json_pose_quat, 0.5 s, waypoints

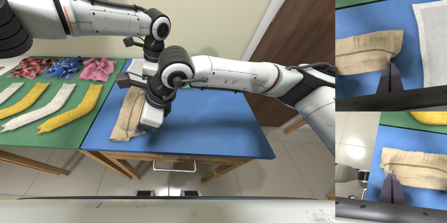R 348 99 830, 2 44 -90, 100 -6 -1, 2. L 526 83 829, 1 20 -98, 100 -6 -1, 2. Base. Head 0 52. Camera 145 0 1181, 62 0 -78, 0 -100 0
{"right": {"position": [0.348, 0.099, 0.830], "rotation": [0.157, -0.711, -0.667, -0.159], "gripper": 0.002}, "left": {"position": [0.526, 0.083, 0.829], "rotation": [0.072, -0.725, -0.681, -0.072], "gripper": 0.002}, "base": [0.000, 0.000, 0.000], "head": [0.001, 0.901]}

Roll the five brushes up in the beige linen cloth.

{"right": {"position": [0.348, 0.098, 0.825], "rotation": [0.157, -0.712, -0.666, -0.158], "gripper": 0.000}, "left": {"position": [0.526, 0.082, 0.824], "rotation": [0.071, -0.725, -0.682, -0.072], "gripper": 0.000}, "head": [0.004, 0.901]}
